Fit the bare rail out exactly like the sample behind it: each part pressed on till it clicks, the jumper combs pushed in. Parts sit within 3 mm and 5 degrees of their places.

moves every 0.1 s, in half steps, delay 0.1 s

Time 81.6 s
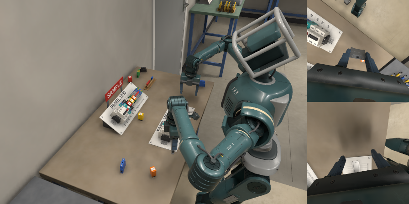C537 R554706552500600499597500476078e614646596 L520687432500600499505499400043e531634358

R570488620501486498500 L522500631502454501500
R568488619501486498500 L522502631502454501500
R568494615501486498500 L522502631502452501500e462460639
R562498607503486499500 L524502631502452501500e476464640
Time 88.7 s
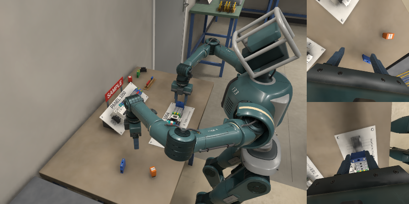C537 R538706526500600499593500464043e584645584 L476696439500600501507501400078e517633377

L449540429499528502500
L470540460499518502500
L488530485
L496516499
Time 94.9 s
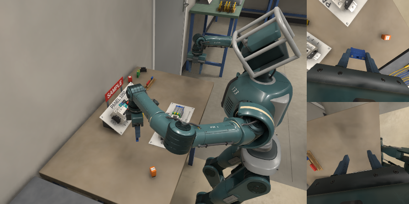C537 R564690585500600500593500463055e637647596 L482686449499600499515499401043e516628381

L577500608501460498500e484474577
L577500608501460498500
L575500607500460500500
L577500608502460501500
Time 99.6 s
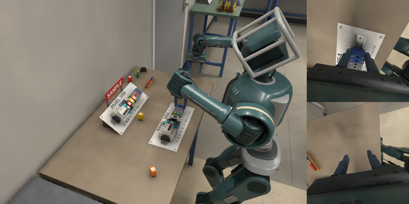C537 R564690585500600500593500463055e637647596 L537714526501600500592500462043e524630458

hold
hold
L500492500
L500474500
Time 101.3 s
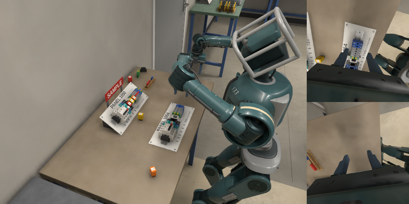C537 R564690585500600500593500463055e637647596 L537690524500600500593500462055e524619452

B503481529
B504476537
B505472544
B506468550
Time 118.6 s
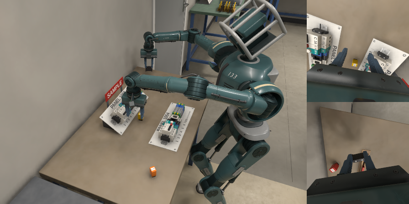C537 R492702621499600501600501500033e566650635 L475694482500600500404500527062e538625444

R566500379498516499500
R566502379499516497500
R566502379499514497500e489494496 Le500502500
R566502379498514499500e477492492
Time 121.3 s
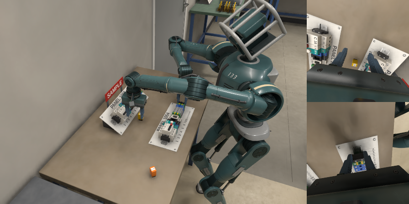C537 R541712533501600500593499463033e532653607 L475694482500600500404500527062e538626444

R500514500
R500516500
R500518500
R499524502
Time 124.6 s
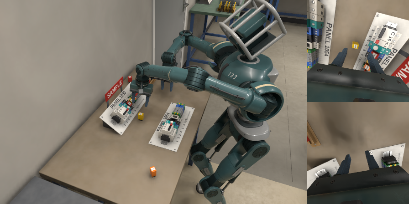C537 R517705561501600499593499463045e550650626 L480693507489599504404488527062e539622454

R415502604e526496516 Le499502497
R417502602e516494510
R419506597502502501500
R427512587
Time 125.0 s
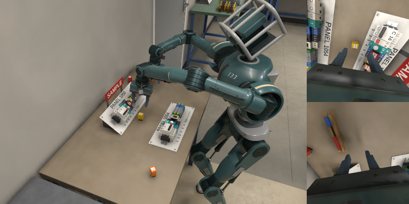C537 R499705582501600499593499463045e556649630 L479694507489599505404488527062e539623454

R446516562
R468516537
R484510516
hold
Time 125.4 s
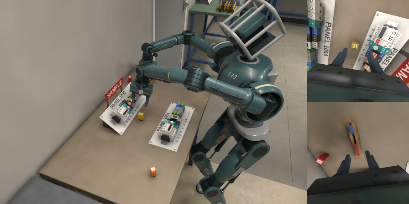C537 R489708594501600500592499462045e555650629 L479694507489599505404488527062e539622454

hold
R501502498
hold
hold
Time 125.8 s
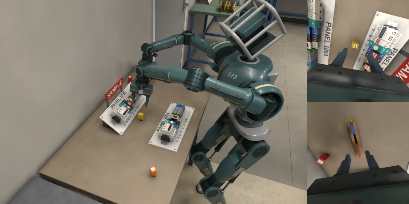C537 R489709594500600500593500462045e555650629 L479694507489599505404488527062e539622454

hold
L501524503500502500486
L502550507
L502570511500502500500
L500576511500502500500e487546508
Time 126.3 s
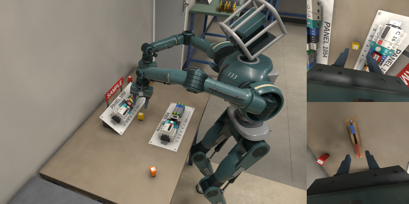C537 R489709594500600500592500462045e555650629 L480699508489599505405488528050e538625455

L500574506e486550504
L501566504500502500500e489548500
L501548503e492538499
L501532503e495530496
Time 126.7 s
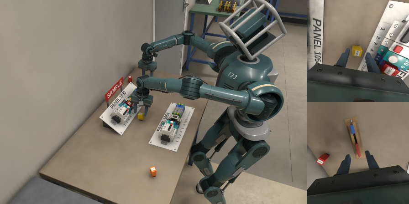C537 R489709594500600500592500462045e555650629 L480714510489599505405488529048e535635456

L500514500499500502500
hold
hold
L500500500
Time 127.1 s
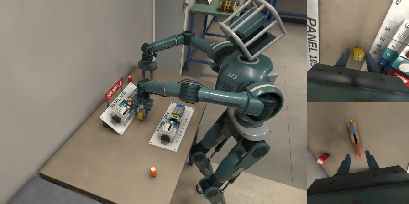C537 R489709594500600500592500462045e555651629 L480718510488599505405488529048e535638456

L500500500500500500468
hold
hold
hold
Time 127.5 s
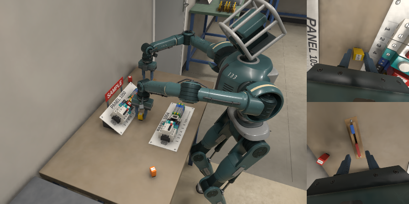C537 R489709594500600500592500462045e555651629 L480718510488599505405488529033e535638456

hold
hold
L500496500
L502476501500504500500
L505452498498512499500
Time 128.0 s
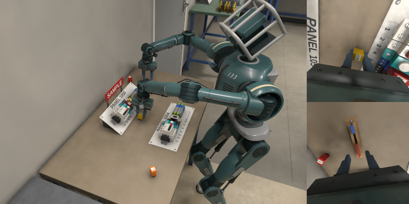C537 R489709594500600500592500462045e555651629 L480718510488599505405488529027e535638456

L517436493496538501500
L531436490492566499500
L543452487490584499500
L546470484488594498500
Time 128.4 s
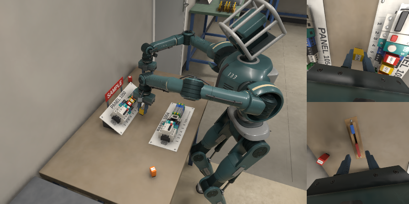C537 R489709594500600500592500462045e555651629 L483706509489599504416489554027e536631451

L546486484490598499500
L548492485490598499500
L548494485490598499500
L548494485492598499500
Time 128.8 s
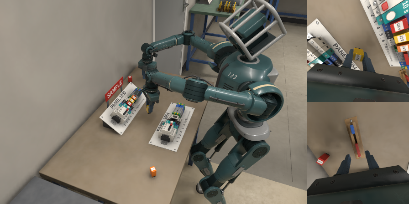C537 R489709594500600500592500462045e555651629 L493702506492600503470495595027e537627443

L548494485492598497500
L548494485492598497500
L548494485492600497500e506496472
L546494484493600495500e507496475
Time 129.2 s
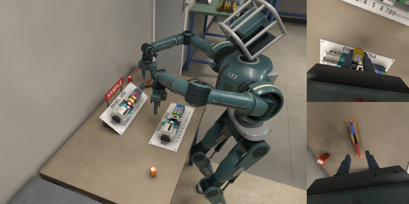C537 R489709594500600500592500462045e555651629 L503701503494600502540501592027e539627436

L546494484493598495500
L548494485495598496500
L548494485495598496500
L548496485496598494500
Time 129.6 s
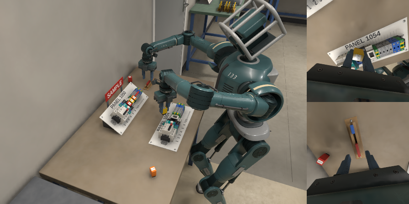C537 R489709594500600500592500462045e555651629 L513699499497600500591503542027e540627430

L543502486496592494500
L538506488498582495500
L529512491499558497500
L517514495499534497500e499504496
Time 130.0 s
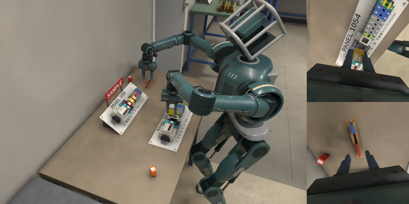C537 R489709594500600500592500462045e555651629 L522699496499600499597500478027e541629426

L507510498499514497500
hold
L500502500500500500500
L500500500
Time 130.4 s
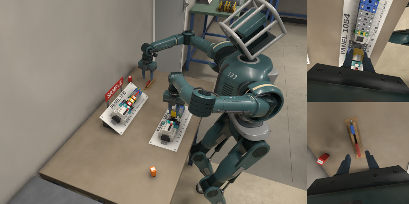C537 R489709594500600500592500462045e555650629 L525701496500600498593499462027e541629425

hold
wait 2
R501514503500498500478 L500508500502500501500
R504528506 L501516503
R506534506500498500500 L501520503502500501500
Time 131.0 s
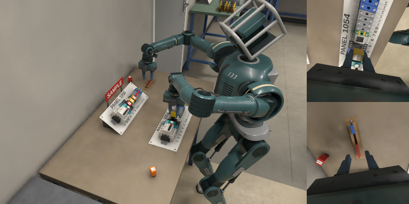C537 R489711594500600500593500463039e555651629 L525703496500600499593500462027e541630425

R504532506 L499518504
R503526503 L499516502
R501518503 L500514500
R500510500 L500514500
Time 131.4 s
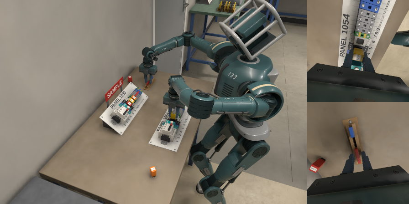C537 R490717595500600500593500463023e555652630 L525706496500600500593500462027e540632425

L500514500
hold
L500506500
hold
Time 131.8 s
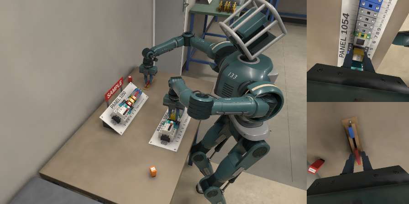C537 R490717595500600500593500463023e555653630 L525708496499600500593500462027e540633425

hold
L500510500
L500518500
L500522500
L500526500
L500520500
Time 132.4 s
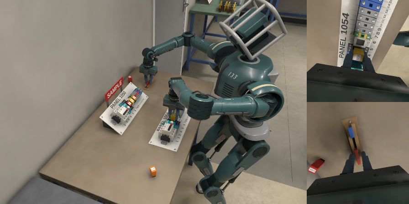C537 R490717595500600500593500463023e555653630 L525709496499600500593501462027e539634425

hold
L500512500
L500504500
L500498500
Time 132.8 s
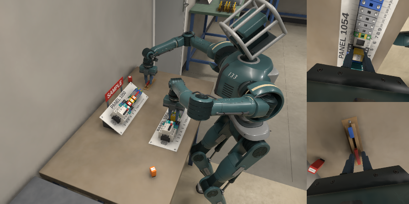C537 R490717595500600500593500463023e555653630 L525709496499600500593501462027e540634425

L500494500
hold
hold
R500500500500500500477
hold
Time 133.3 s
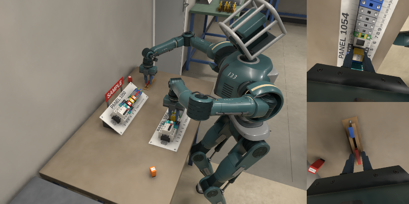C537 R490717595500600500593500463023e555653630 L525709496500600500593500462027e539634425

hold
hold
L500494500
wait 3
L500500500
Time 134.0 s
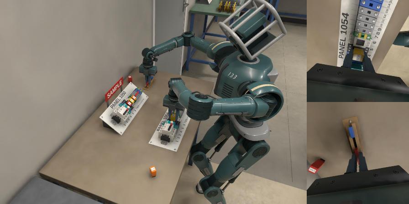C537 R490717595500600500593500463008e555653629 L525709496500600500593500462027e539634425

hold
hold
hold
L500500500500500500535
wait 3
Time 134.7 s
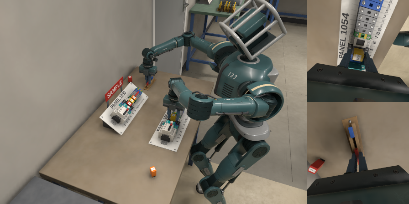C537 R490717595500600500593500463008e555653629 L525709496500600500593500462038e539634425

hold
hold
R501492498 L501490498
R504472495 L499468496500496500500
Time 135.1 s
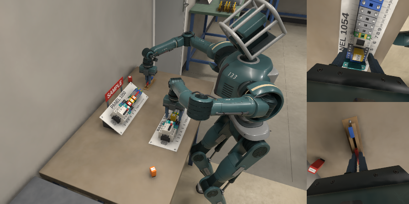C537 R490717595500600500593500463008e555653629 L525709496500600500593500462062e539634425

R512454479 L492446480500482500500
R529444449 L481438447500456500500
R541444419 L470448415502430501500
R550456399 L463470396500414500500
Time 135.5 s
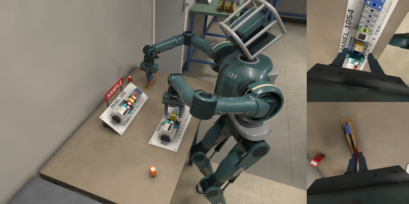C537 R493709590500600500593500463008e556651630 L523700491499600500597500477062e543629420

R556472390500500500500 L459488388500408500500e547492427
R558484389 L458496385500406500500e549492434
R559488387 L458498384500404500500
R560490385498500499500e449492459 L458500384500404500500
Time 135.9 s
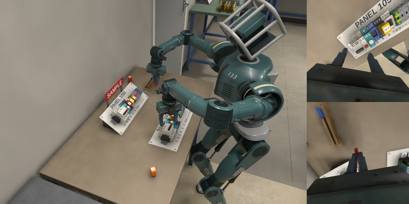C537 R505703569500600501593500463008e551649627 L514696468500600500591500541062e553627405

R560492385e443490450 L458502384498404499500
R559492387e440488443 L458502385498406499500
R559492387e435490426 L458502385498406499500
R560492385e433490413 L458504385497404501500
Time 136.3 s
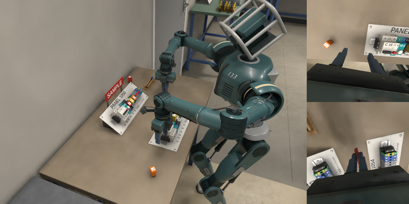C537 R517701545500600500593500463008e539648616 L506696444500600500544499590062e561628395

R558496391e439492409 L462516391499410502500
R554500400 L466532405499422502500
R545508420498500499500 L475550427498440499500
R527510446 L484544461498466499500
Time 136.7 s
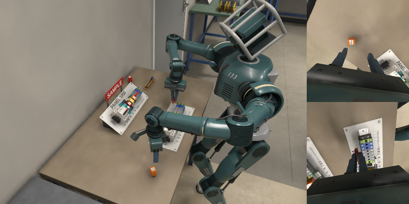C537 R530700523500600501593500463008e526646597 L498699421500600501480499598062e565631391

R514512473 L494532487
R507508492 L500514500499498502500
R503502499 L500504500
hold
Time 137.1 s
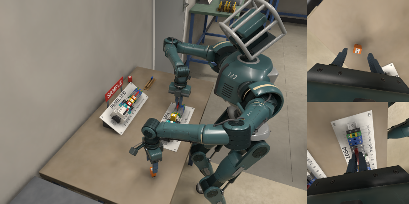C537 R534702515501600500593499463008e523647589 L496706416500600500465500594062e564635390

hold
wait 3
R498502499
R497504501
R497508501
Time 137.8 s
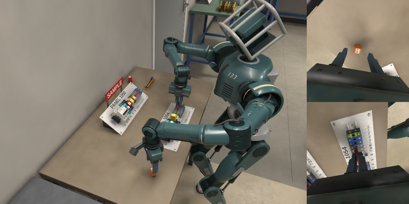C537 R534702515501600500593499463008e523647589 L496706416500600500465500594062e564635390

R497510501
R500510500
R500510500
R500512500
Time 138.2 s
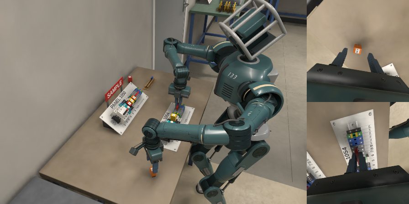C537 R533704516501600500593499463008e523648590 L496706416500600500465500594062e564635390

R500512500
R500512500
R500512500
R500512500
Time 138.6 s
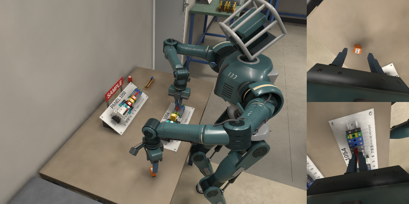C537 R533706515501600500593499463008e523649590 L496706416500600500465500594062e564635390

R500512500
R500512500
R500512500
R500512500
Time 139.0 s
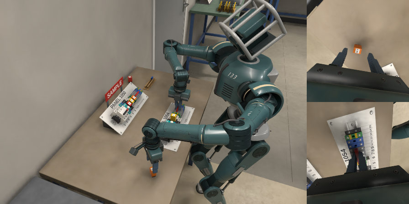C537 R533709515501600500593499463008e523651589 L496706416500600500465500594062e564635390

R500518500
R500500500
hold
hold
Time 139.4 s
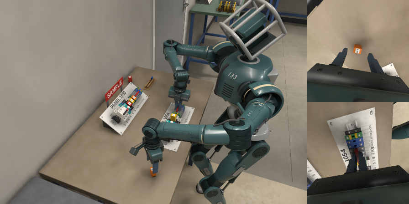C537 R533709515501600500593499463008e523651589 L496706416500600500465500594062e564635390

hold
hold
hold
L504518501500498500486
L506536502
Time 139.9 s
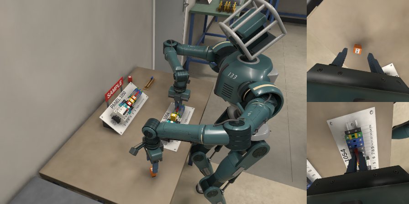C537 R533709515501600500593499463008e523651589 L496706416500600500465500594062e564635390

L506548500500498500500
L504544499500498500500
L503534499
L500522500
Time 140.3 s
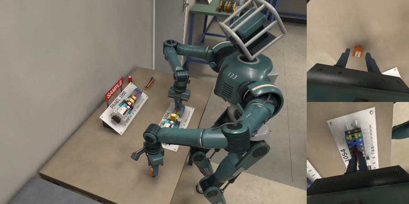C537 R533709515501600500593499463008e523651589 L497715416500600500464500593048e564638390

L500512500
hold
hold
hold
R500500500500500500529 L499498502500500500468
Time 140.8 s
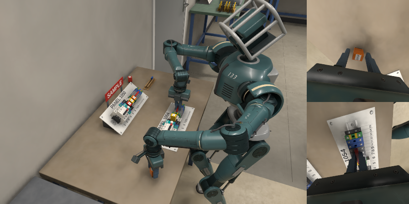C537 R533709515501600500593499463008e523651589 L497718416500600500464500593048e563639390

hold
L500500500
hold
hold
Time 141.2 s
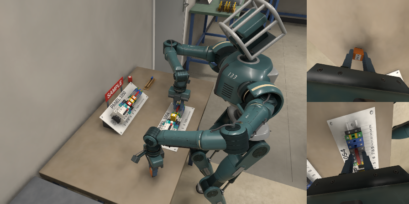C537 R533709515501600500593499463031e523651589 L497717416500600500464500593028e563639390

hold
R500490500 L500488500
R499470502 L500466500
R491460518 L501432509500506500500
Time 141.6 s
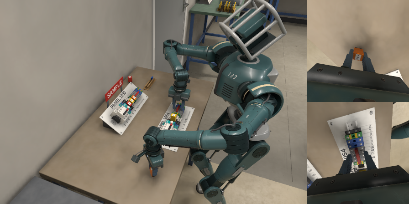C537 R533707515501600500593499463037e523650589 L497716416500600500464500593027e563639390

R481464546 L506404519500514500500
R468478578 L514394543500532500500e511454504
R459490604 L526404571500554500500e505454510
R454496618 L534430597501574498500e494464517
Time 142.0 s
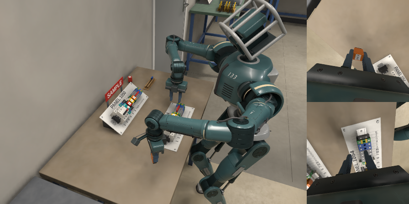C537 R528701527501600500593499463037e527647599 L499697422499600500479500598027e566632390

R453498621 L539464613501586498500e484478522
R452500623 L542488621501594498500e473486529
R452500623503502499500 L543498623500596500500e467490535
R452500623 L545500624503596499500e459492543
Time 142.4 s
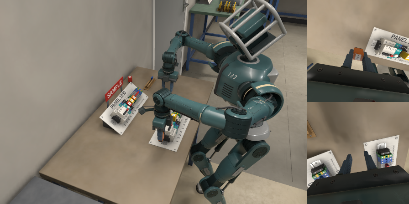C537 R518700552500600499593499463037e543648620 L507689446500600500542500591027e563626394

R453500621 L543500623503596499500
R451502621 L543500623503596499500
R453502621 L543500623500596500500
R453504621 L543504623500596500500
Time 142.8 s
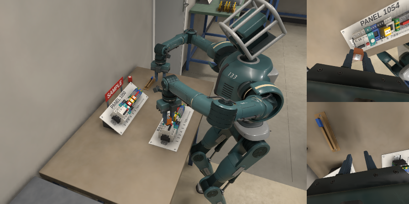C537 R508701577501600500593499463037e557649631 L517689472500600500591500542027e554625405

R453508621 L543508623502594501500e450502586
R456516614 L540524614503586499500e456510584
R461528599 L533546592501572498500e461522580
R472534573 L521556560500548500500
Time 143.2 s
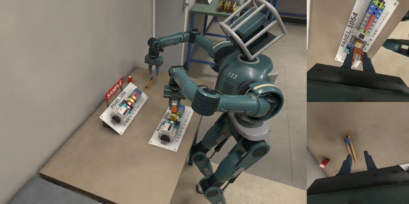C537 R498703602501600499593499462037e565650635 L525693497500600500598500478027e543625422

R484532539 L511546529502524501500
R493522513 L503528510502508501500
R497512501
hold
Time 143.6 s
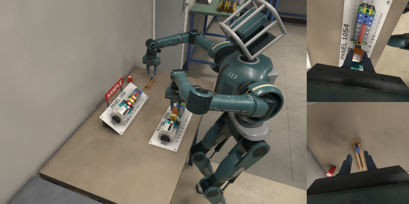C537 R495709609500600500593500463037e565651635 L527701503500600500592500462027e539630430

R500500500 L500500500
hold
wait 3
R501514503500502500486 L500506500
R504528506 L500514500
